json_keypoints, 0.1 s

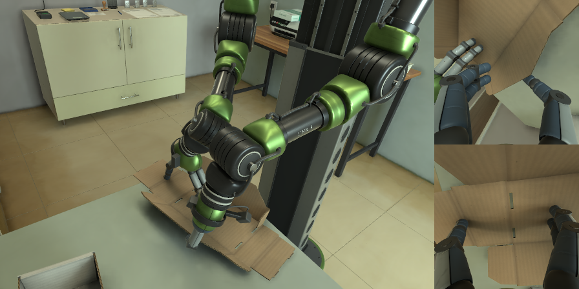R 403 -111 14, 0 0 -100, 4 100 0, 126, tips 0 -77 144, 12 77 144, -12 78 144. L 505 18 65, -20 -46 -87, 81 42 -41, 52, tips 0 35 146, 12 -34 147, -12 -34 147. Base. Camera 861 321 592, -67 -49 -56, -64 76 9
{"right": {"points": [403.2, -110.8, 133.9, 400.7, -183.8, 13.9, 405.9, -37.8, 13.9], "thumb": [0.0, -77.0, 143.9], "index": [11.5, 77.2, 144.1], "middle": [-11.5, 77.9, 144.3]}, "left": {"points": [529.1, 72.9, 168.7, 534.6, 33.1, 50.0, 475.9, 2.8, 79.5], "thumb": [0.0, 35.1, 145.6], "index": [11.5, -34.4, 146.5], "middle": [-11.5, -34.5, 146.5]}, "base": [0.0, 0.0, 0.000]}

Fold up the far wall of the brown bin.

{"right": {"points": [398.3, -107.1, 118.4, 396.9, -183.1, 1.3, 403.3, -40.9, -4.3], "thumb": [0.0, -69.0, 147.9], "index": [11.5, 67.2, 148.1], "middle": [-11.5, 66.9, 148.3]}, "left": {"points": [508.3, 76.3, 179.6, 503.0, 32.2, 64.5, 455.2, 12.8, 88.2], "thumb": [0.0, 29.9, 145.1], "index": [11.5, -33.6, 146.5], "middle": [-11.5, -33.6, 146.5]}, "base": [0.1, 0.0, 0.000]}
